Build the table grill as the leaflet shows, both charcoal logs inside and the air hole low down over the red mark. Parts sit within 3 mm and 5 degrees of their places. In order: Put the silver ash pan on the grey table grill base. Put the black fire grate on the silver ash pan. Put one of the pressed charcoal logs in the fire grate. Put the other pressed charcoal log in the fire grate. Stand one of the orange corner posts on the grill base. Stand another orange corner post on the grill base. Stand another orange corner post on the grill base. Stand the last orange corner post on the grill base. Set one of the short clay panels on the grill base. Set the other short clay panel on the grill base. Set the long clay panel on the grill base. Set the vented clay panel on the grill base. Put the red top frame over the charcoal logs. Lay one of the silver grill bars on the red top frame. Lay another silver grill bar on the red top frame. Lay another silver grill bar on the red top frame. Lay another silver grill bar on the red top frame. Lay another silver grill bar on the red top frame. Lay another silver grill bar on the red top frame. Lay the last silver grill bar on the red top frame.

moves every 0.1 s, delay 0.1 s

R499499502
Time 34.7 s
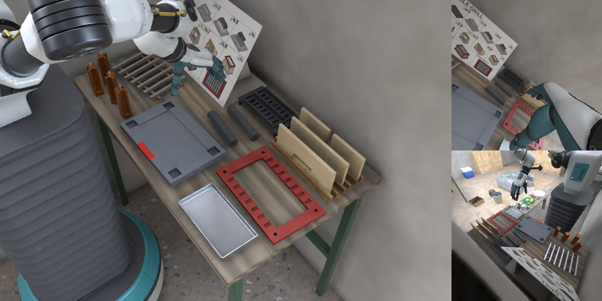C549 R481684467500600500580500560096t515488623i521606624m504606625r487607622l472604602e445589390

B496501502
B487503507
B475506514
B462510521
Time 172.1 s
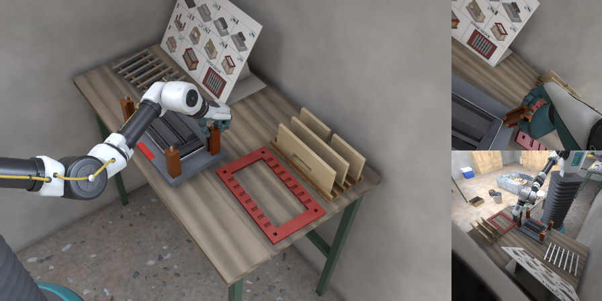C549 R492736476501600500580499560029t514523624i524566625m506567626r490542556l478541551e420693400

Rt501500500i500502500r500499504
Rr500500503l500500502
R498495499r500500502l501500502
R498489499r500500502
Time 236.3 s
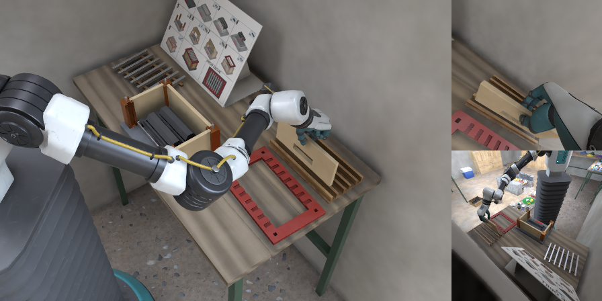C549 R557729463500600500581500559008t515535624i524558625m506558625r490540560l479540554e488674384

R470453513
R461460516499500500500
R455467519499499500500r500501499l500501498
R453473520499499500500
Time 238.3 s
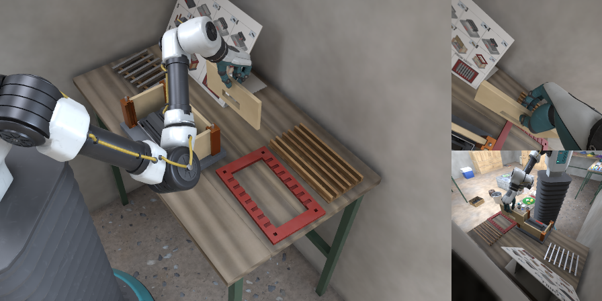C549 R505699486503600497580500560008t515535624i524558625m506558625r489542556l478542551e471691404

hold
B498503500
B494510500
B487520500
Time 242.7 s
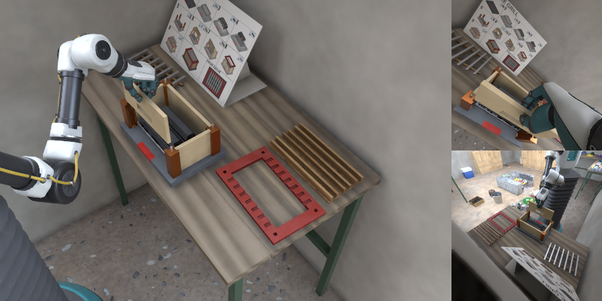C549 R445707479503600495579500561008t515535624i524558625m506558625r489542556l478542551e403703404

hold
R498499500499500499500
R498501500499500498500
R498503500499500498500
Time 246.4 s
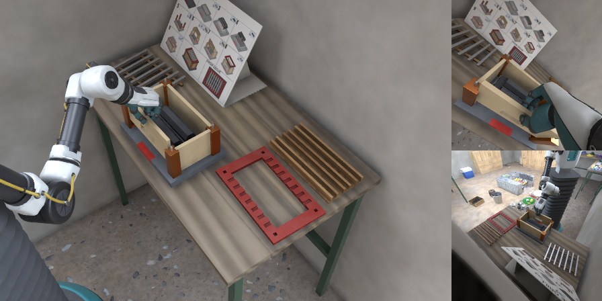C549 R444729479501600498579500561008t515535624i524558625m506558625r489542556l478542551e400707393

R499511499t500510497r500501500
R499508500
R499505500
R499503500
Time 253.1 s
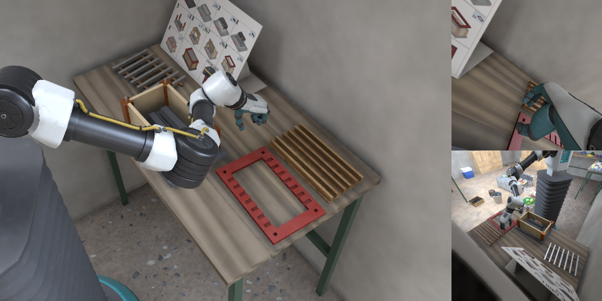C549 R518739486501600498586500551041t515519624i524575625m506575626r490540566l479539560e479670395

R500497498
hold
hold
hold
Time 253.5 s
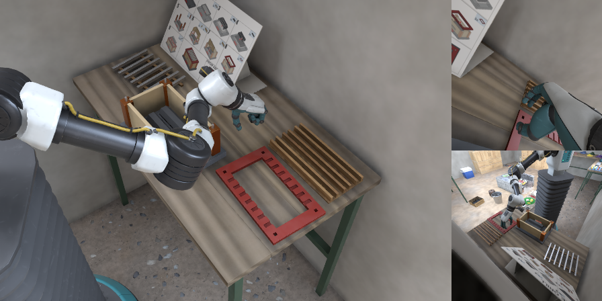C549 R517738485501600499586499551041t515519624i524575625m506575626r490540566l479539560e478671395

hold
hold
hold
hold
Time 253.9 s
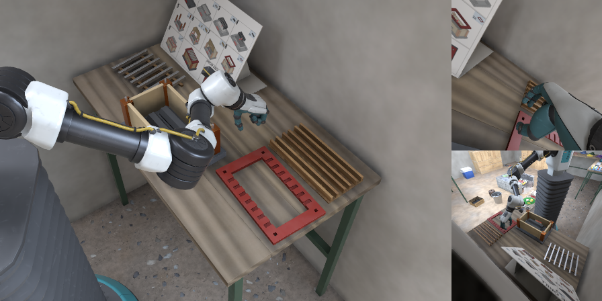C549 R518739485501600499586500551041t515519624i524575625m506575626r490540566l479539560e479671395

R515499499
R532499498
R544499493500499500500
R548500485
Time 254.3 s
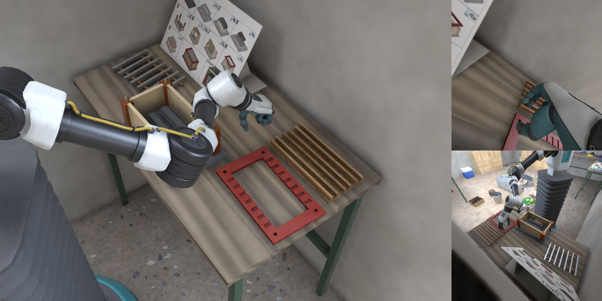C549 R524739485501600499586500551041t515519624i524575625m506575626r490540566l479539560e479671397

R545502473501499500500
R536504463501499500500
R524508456501499499500
R511511455501499499500
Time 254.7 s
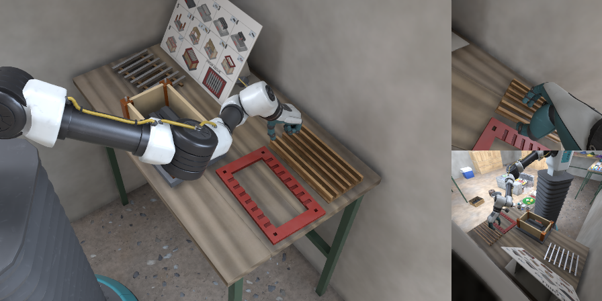C549 R543741475500600499585500553041t515519624i524575625m506575626r490540566l479539560e482664396

R501517458500499500500
R495522464
R493522476
R495520488500500500500
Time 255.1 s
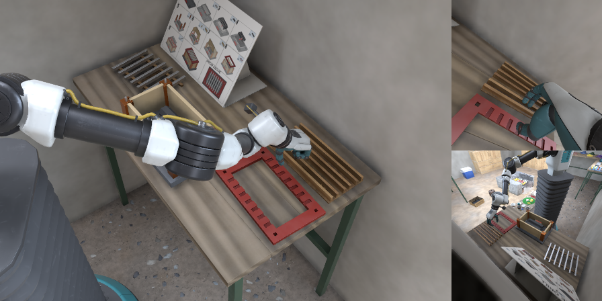C549 R546749458500600500584500554041t515519624i524575625m506575626r490540566l479539560e485658388

R496513497
R496507499
R497501500
R498500499
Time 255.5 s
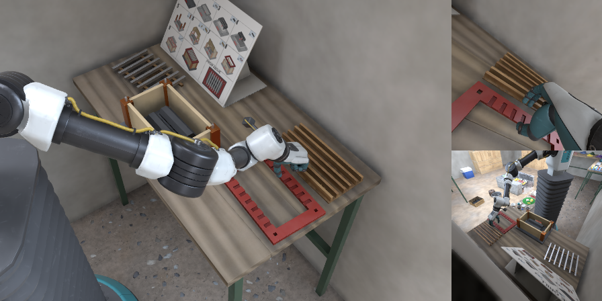C549 R545756455500600500584500554041t515519624i524575625m506575626r490540566l479539560e481666386

hold
hold
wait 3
R497496500
R496496500
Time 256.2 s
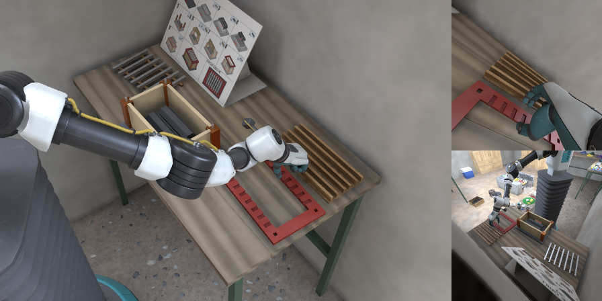C549 R545756455500600500584500554041t515519624i524575625m506575626r490540566l479539560e481667386

hold
hold
hold
R498499500
R497502500
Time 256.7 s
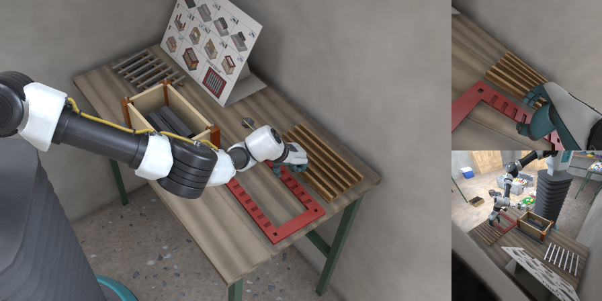C549 R545756455500600500584500554041t515519624i524575625m506575626r490540566l479539560e481666386

R497505500
R497507499
R498506500
R498506500
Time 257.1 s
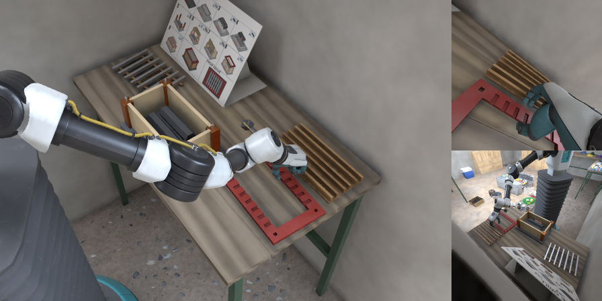C549 R544759455500600500584500554041t515519624i524575625m506575626r490540566l479539560e479670386

R498504500
R497504500m501503500
R497502499m501504500
R496502499m501505501
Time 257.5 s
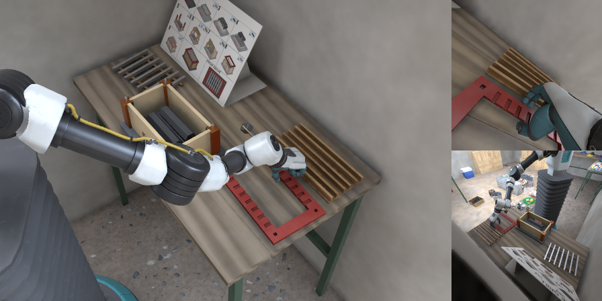C549 R544761455501600500584499554039t515519624i524575625m506572625r490540566l479539560e477673387

R495503498
R495503498m500505501
Rm500504501
hold
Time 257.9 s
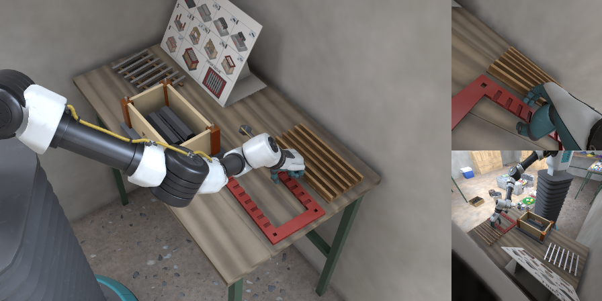C549 R543762455501600500584499554041t515519624i524575625m507575625r490540566l479539560e477674387

hold
R498500499t500505500i500495500m500501500
R498501499
Rt500505500i499500500m500501500
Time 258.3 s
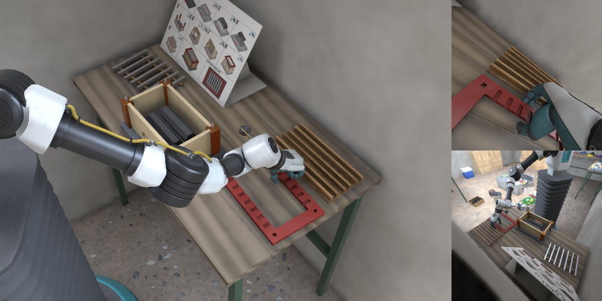C549 R543762455501600500584499554040t515519625i524574626m506575625r490540566l479539560e477674387

Rt500506500i499501500m500501500
Rm499500500
Rt500502500i500499500m500499500
Rt501510498i500494499m500495499r500500499l500500499
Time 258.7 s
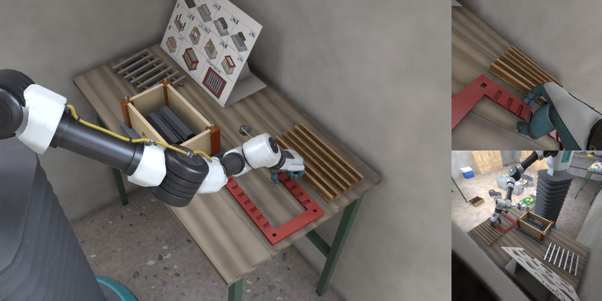C549 R543762454500600500584500554039t515521625i523575626m506575625r490540566l479539560e477674387

Rt502521495i499489498m500490498r500500497l500500497
Rt503532489i499484496m500486495
R498500499t503527490i499485496m500487495r500500497
R498497498501500498500t503527490i499484496m500487496r500500497l501501498
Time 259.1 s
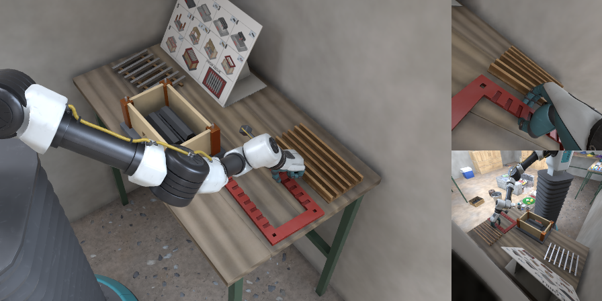C549 R543762455500600500584500554028t515528623i524571625m506571624r490540563l478540557e477674387

R497492498502500495500m499487496l501501498
R496486497504500492500i498484496r500500497l501501498
R494480498506500490500t502526490r500501497l500500498
R493478497507500490500
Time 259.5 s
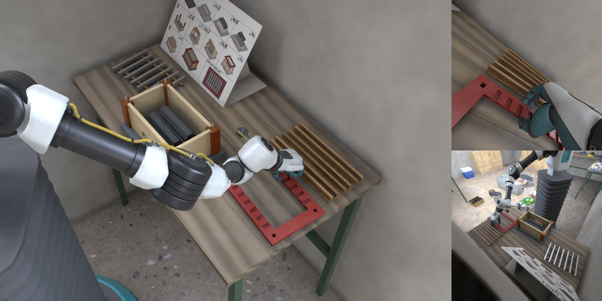C549 R543760454508600504584491554027t516529624i524571625m506571625r490540560l479541555e478672383

R492479497507500490500r500501497l500500498
R492480496507500489500
R490477495508500487500
R488474494510500486500r500501499l500501499
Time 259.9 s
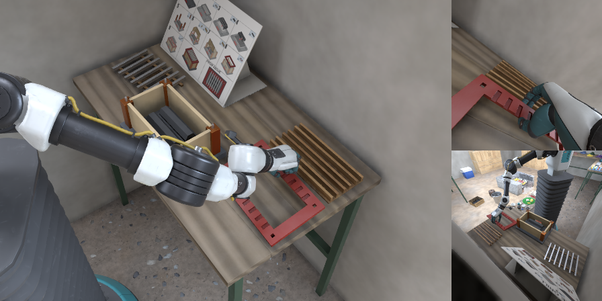C549 R541752452524596514581472552027t516529624i524571625m506571625r490541557l478541552e482662378

R485474493511500485500
R484475492511500484500
R483476491510500484500r499501499
R482477490510500484500
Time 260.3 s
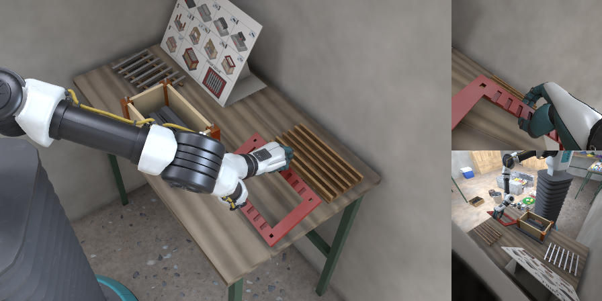C549 R536742450544585528572448546027t515528624i524570625m506571625r490542556l478542552e485652377

R481479489510500484500
R481480489511500483500
R480482488511500483500
R479484488510500484500
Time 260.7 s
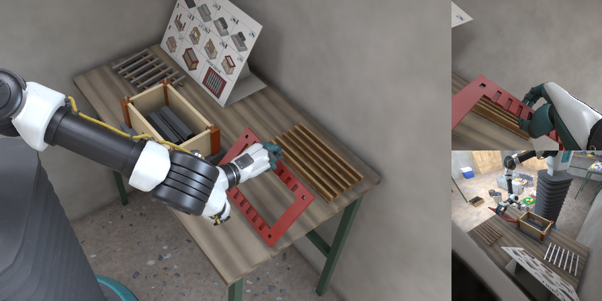C549 R530734445562567540556426536027t515528624i524570625m506570625r489542556l478542551e482656369

R478487488510500484500
R478489488510500484500
R477490487510500484500
R477492487510499484500
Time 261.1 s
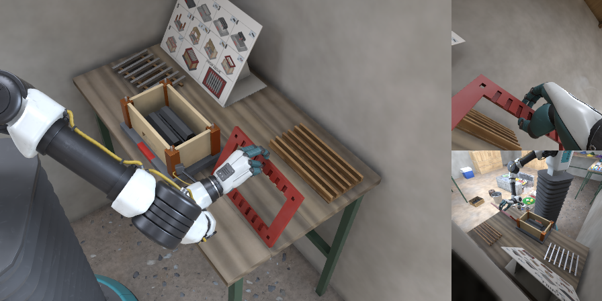C549 R520727439577541549535409522027t515528624i524570625m506570625r489542556l478542551e471671359

R477494488509499485500
R480496490508500487500
R487497494505500492500
hold
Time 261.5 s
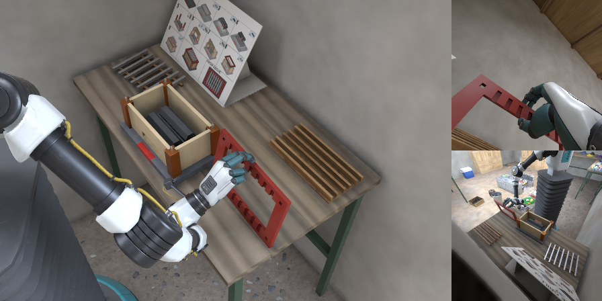C549 R513726435582521553518402511027t515528624i524570625m506570625r489542556l478542551e465678357

hold
hold
hold
hold
R499498501
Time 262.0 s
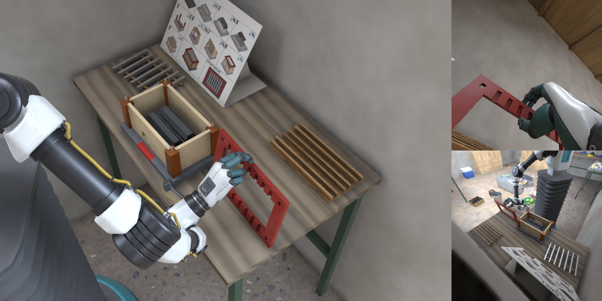C549 R513726435582521553518402511027t515527624i524570625m506570625r489542556l478542551e464680357

R500499502
hold
hold
hold
R500488503500500499500
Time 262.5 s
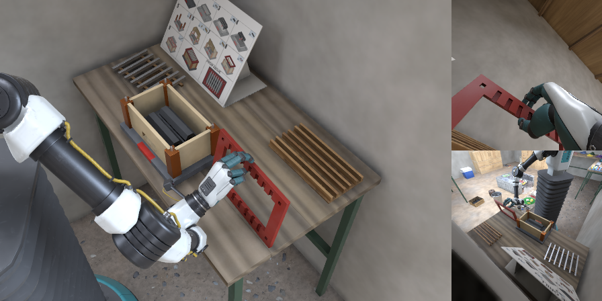C549 R513726435582521553518402511027t515528624i524570625m506570625r489542556l478542551e464680358

R503476508500501498500
R507466517502501496500i498488497m500491497r500501500l500500499
R509461525502502494500
R508456532502502493500
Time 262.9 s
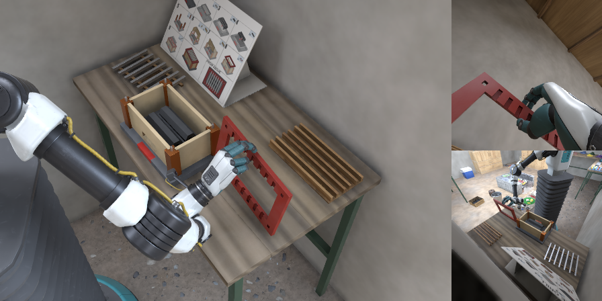C549 R516716439583517553514401509027t517525624i523568625m506567624r490543556l478542551e469675359

R505454536502503493500t500532488
R499456537502503494500
R493457539501503494500
R483460539499502496500t500531489
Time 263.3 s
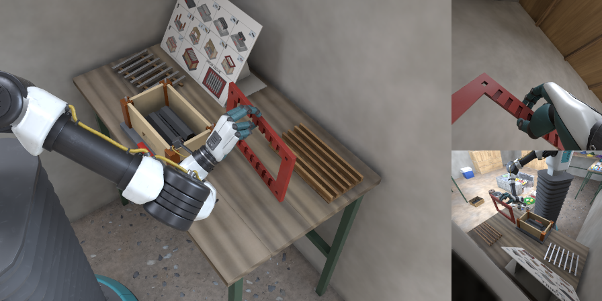C549 R518699454586508550506400506027t517526624i523568625m506567624r490543556l478542551e477667369

R474465537498501498500
R463472533497500499500
R455480529497499500500
R449486523497498501500
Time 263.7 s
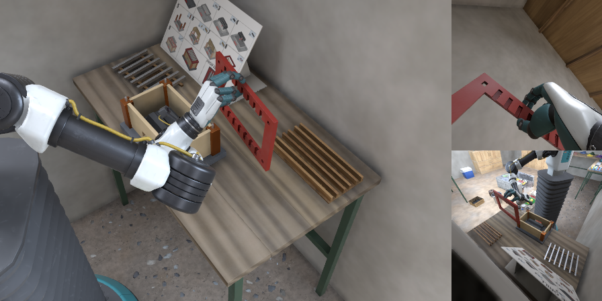C549 R506686469587508548504401509027t517525624i523568625m506567624r490543556l478542551e480666377

R447490517497497501500
R446492514498495501500
R445492512500495501500
R443491511501495501500
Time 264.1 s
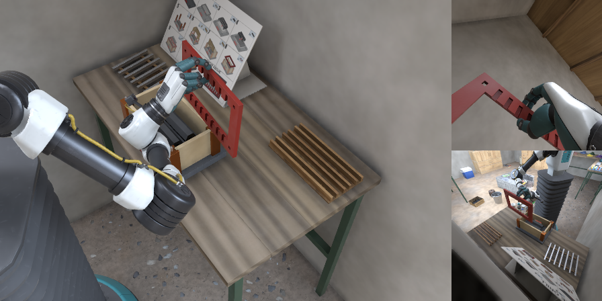C549 R484683476585511551506401512027t517525624i523568625m506567624r490543556l478542551e470681375

R443491510501496501500t499531488m500493497
R443491510501496501500
R444492510501496502500
R449496511500495504500
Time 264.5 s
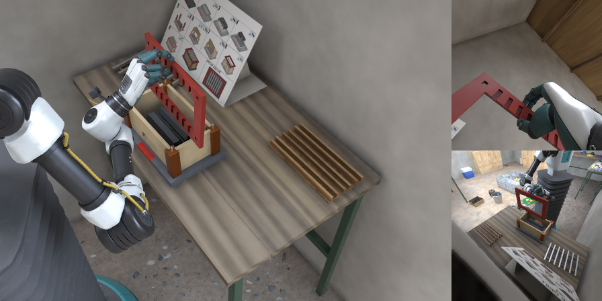C549 R461679480583512555507401511027t516526624i523568625m506568624r490543556l478542551e448700375

R456502510499495506500
R470508507499495506500
R483512504499496505500
R492511502
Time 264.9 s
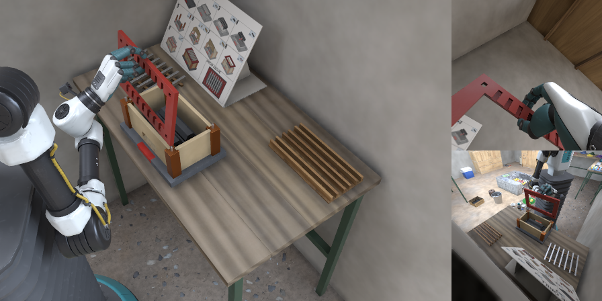C549 R445682483579519559514402512027t515526624i523568625m506568624r490543556l478542551e425710376

R496506501
R497501500500499501500
R497499500499499501500
hold
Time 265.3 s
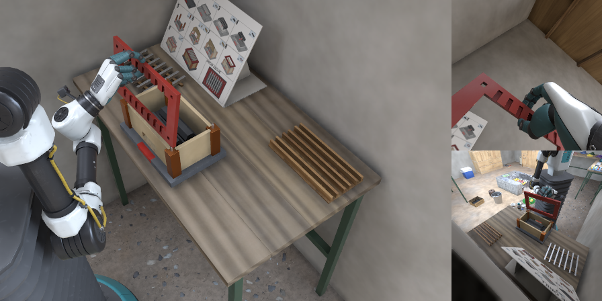C549 R444685484577521560517402512027t515526624i523568625m506568624r490543556l478542551e422710375

R498498500
hold
hold
hold
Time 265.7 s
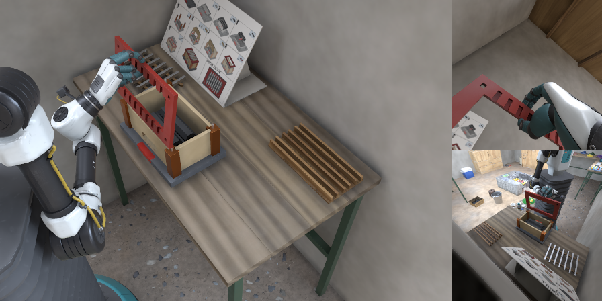C549 R444685484577521560517402513027t515526624i523568625m506568624r490543556l478542551e422710375

hold
R498498499
hold
hold
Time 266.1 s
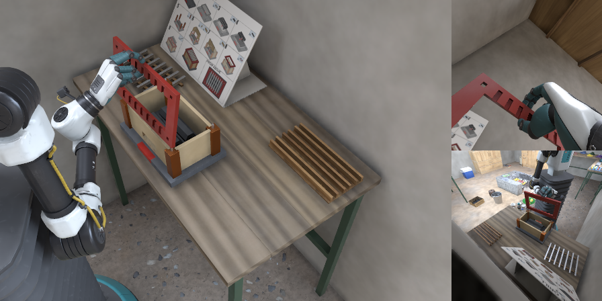C549 R444685483577521560517402513027t515526624i523568625m506568624r490543556l478542551e422710375

hold
R498499500498501500500
R498500500497503501500
R498501501497503501500
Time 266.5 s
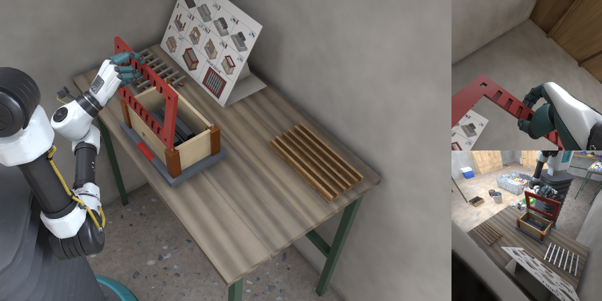C549 R444686483578522559517402514027t515526624i523568625m506568624r490543556l478542551e421710374

R498502501497503501500
R499504500
R499506500
R499507500499500500500
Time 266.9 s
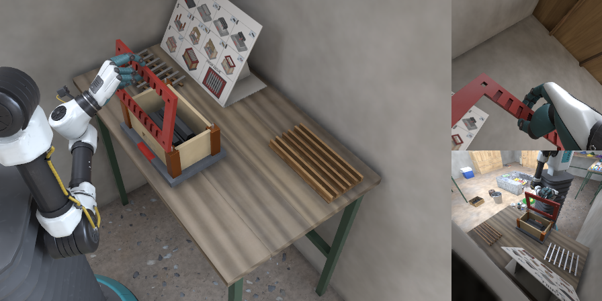C549 R444688483579525556519403516027t515526624i523568625m506568624r490543556l478542551e418711375

R498507500
R498506499
R498504500
R500502501499500501500
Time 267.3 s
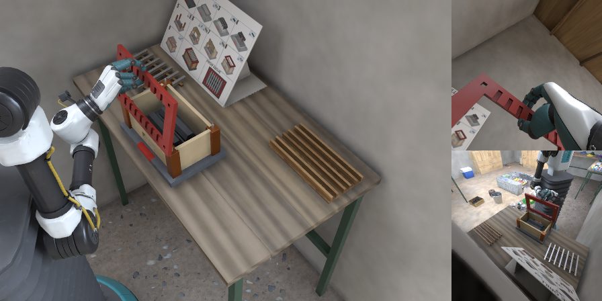C549 R444692483579525555519403517027t515526624i523568625m506568624r490543556l478542551e418711375

R502500503498500502500
R506499505496499504500
R509499507495499507500
R513500510493499509500
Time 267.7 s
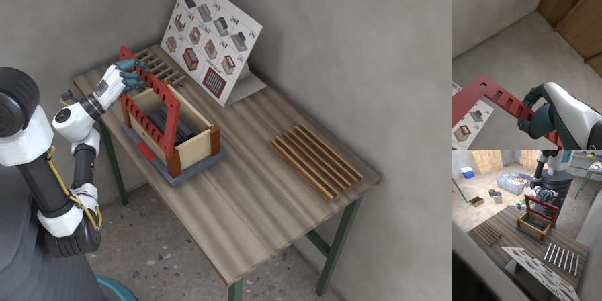C549 R446693485578531555523405520027t515526624i523568625m506568624r490543556l478542551e419711376

R515502512492499511500
R516504513491499512500
R517506514491500513500
R517508514490500513500
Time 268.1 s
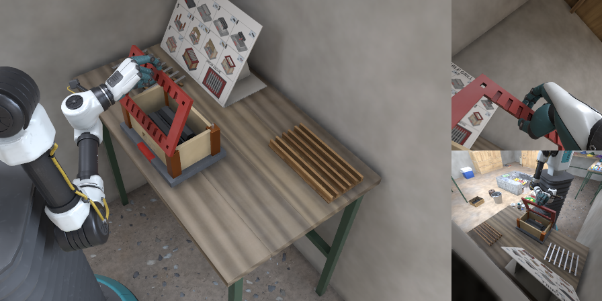C549 R453696490570549551538413531027t515526624i523569625m506569624r490543556l478542551e423711380

R516509513489500514500
R515510512489500514500
R514511512489500514500
R514514512488500514500
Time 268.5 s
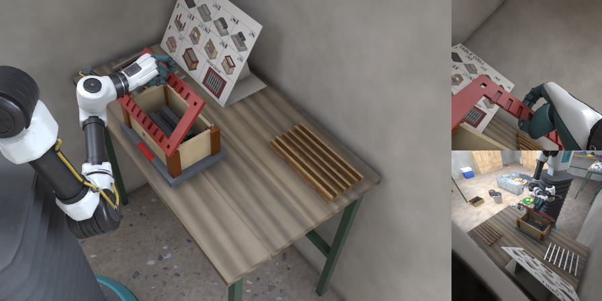C549 R460702496558570542555429544027t514527624i523569625m506569624r490543556l478542551e428710388

R513515511488500514500
R513516510489500514500
R511517509489500514500
R509515508490500513500
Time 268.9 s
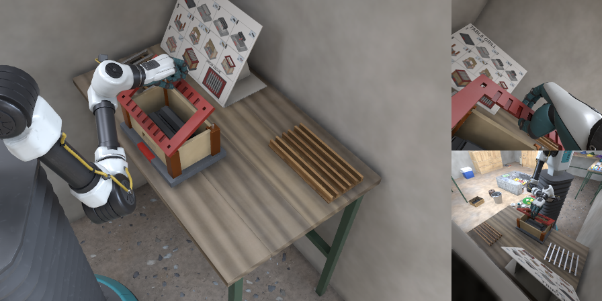C549 R465711500541587528568450554027t514527624i523569625m506569624r490543556l478542551e435708396

R507513507491500512500
R507512506492500511500
R506513504492500511500
R504513503493500509500
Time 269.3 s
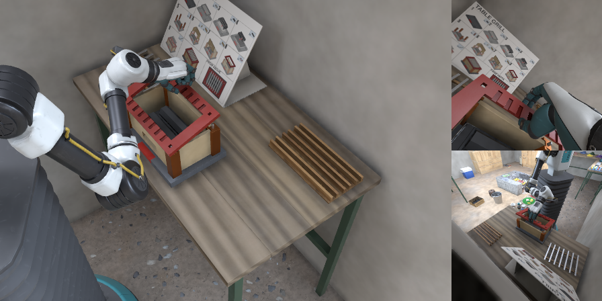C549 R468719503524596516575471559027t514528623i523570625m506570624r490543556l478542551e441704403

R503511502494500507500
R502508502495500506500
R501506501495499506500
R501505501496499505500
